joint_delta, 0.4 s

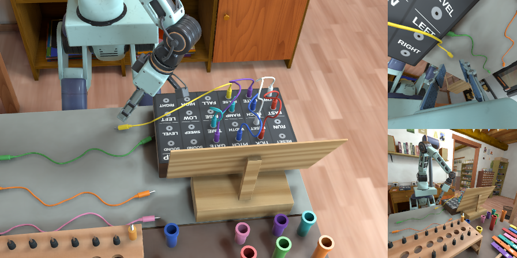R joints 4 32 38 114 -41 69 -5, 396 71 89, -10 -46 -88, 90 -43 12, 44. Torso joints 264. Base. Camera 1192 105 933, -64 11 -76, 11 99 5

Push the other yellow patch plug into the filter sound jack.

R455575486459452577415500 B500500500
